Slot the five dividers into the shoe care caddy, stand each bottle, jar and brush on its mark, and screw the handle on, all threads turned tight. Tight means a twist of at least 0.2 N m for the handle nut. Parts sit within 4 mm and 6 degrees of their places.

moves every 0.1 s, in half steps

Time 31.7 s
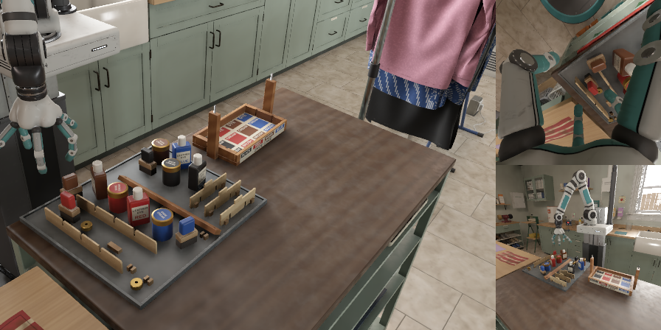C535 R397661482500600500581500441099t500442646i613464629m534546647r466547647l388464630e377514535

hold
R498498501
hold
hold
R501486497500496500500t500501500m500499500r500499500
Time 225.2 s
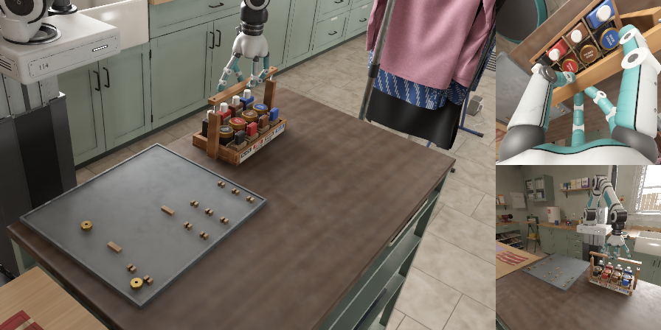C535 R513650577500600499583500444023t500479645i589471645m511516645r489516644l410471645e427533569

R497500499t500515491m499488494r500489495
hold
R497498499500500500500
hold
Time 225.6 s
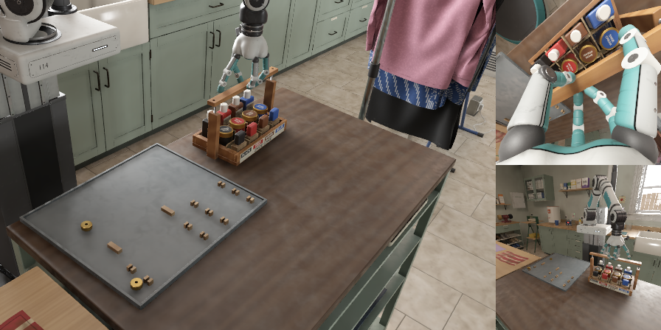C535 R513651577500600500583500444023t500479645i589471645m511515645r489515644l410471645e427532569

R498500501
R498502505501498502500
R497506503
R498510501
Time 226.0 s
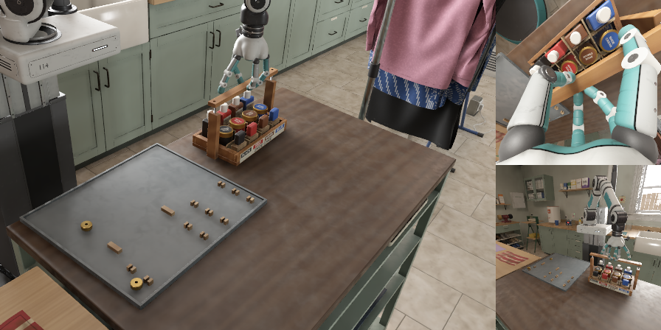C535 R513652578499600500583501445023t500479645i589471645m511515645r489515644l410471645e428533570

R497510499
R496508500
hold
hold
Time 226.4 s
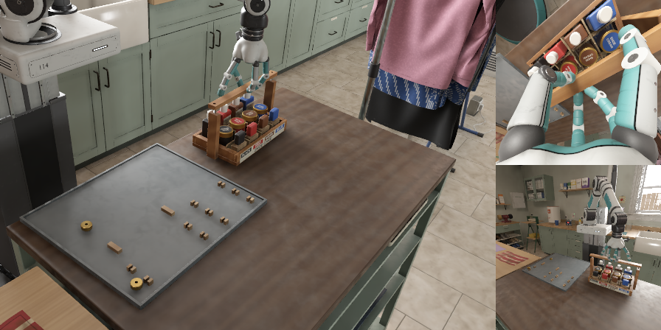C535 R513654578499600500583501445023t500479645i589471645m511515645r489515644l410471645e429534570

Rt500516491m500488495r500490496
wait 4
R497496497
hold
hold
R495508498
R495518498
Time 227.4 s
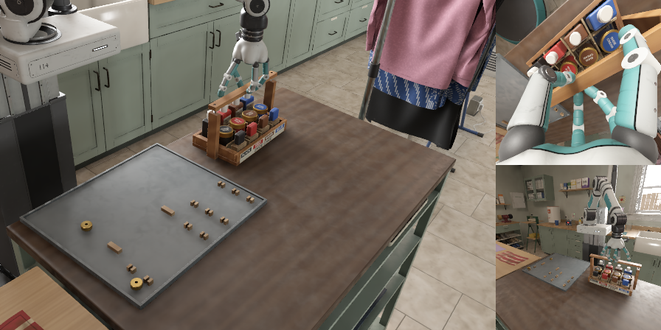C535 R513655578499600500583501445023t500479645i589471645m511515645r489515644l410471645e429534570

R496520500
R497516499t500513494m498492497r501494498
Rt500504498m500497499r500497499
Rt500499500m501500500r499500500
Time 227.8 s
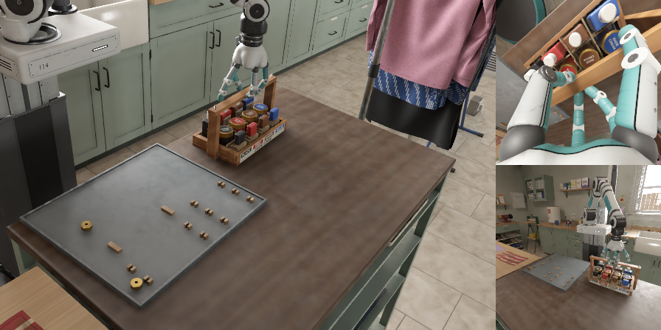C535 R513658578499600500583501445025t500478646i589471645m511516645r489516645l410471645e430536570

R495498498
Rt500499500m501500500r499500500
Rm501500500r499501500
Rt500499500i502500499m501501500r498501500l499500499
Rm501501499
Rm501501499
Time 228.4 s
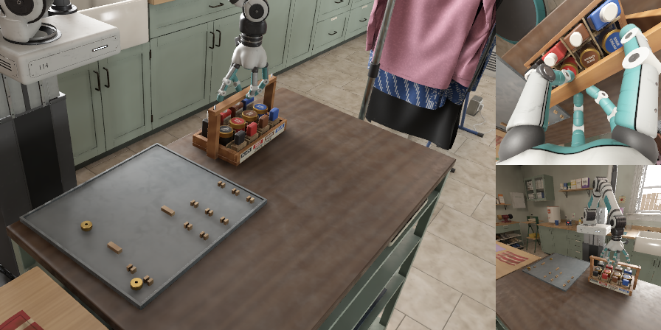C535 R513658578499600500583501445029t500476646i590471644m513518645r487518645l410471644e430536570

R498494501
R497482499
R496468495t500500501i522493485m501502502r499502502l478493485
R488458475500502500500t500501500i521493486m501501501r499501501l479493486
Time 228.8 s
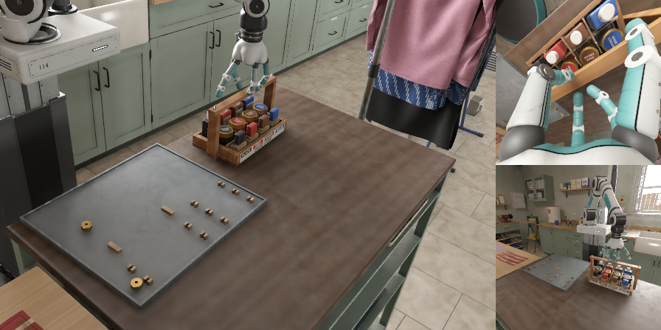C535 R513654577499600500583501445032t500476646i602467638m514519646r486519646l398467638e429534569

R479458448500504500500t500507497i513496491m498497499r502497499l487496491
R470468415500504500500t500499500i506498495m500500501r499501500l493498495
R461482393500506500500t500498501
R456494382500508500500
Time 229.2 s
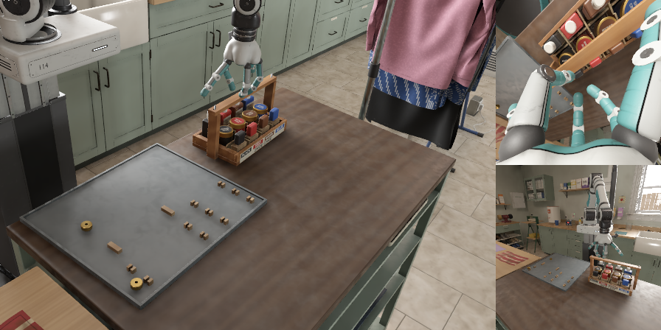C535 R506648557500600500581500441032t500476646i612464630m514519647r486519646l388464630e423528562

R456502380500508500500r499501501
R456508380498506501500
R457512379498506501500
R457516379498508501500
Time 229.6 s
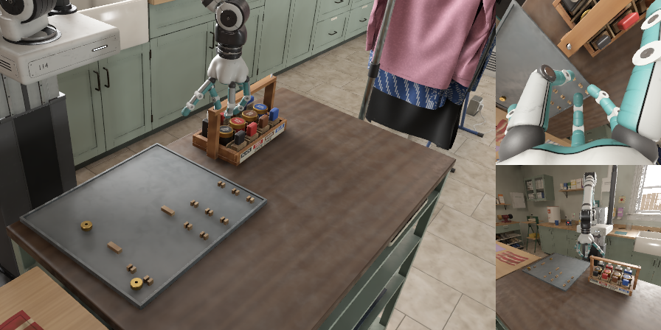C535 R498651531500600501578501437033t500476646i612464630m514519647r485520647l387464629e419527552

R456518380498508501500
R456520382498506501500
R456520382500506500500
R457522384500508500500
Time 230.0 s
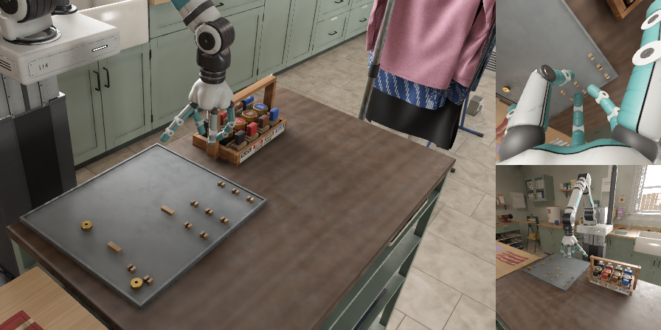C535 R489655504499600501574501433033t500476646i612464630m514519647r485520647l387464629e417529540

R457524384497508499500
R458526381497506499500
R456528382498506501500
R457530384498508501500
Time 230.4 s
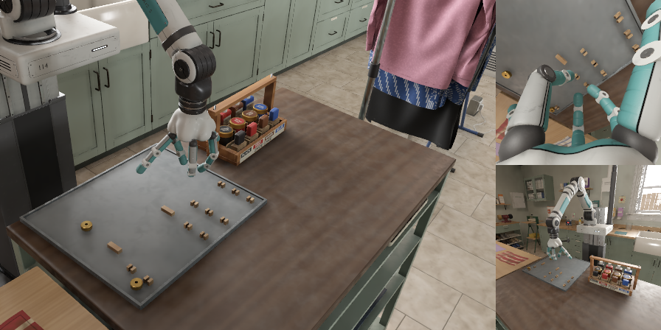C535 R480662478499600501571501429033t500476646i612464630m514519647r485520647l387464629e417534527

R460530385497508499500
R459532383499506498500
R457534384500506500500
R458536385498506501500
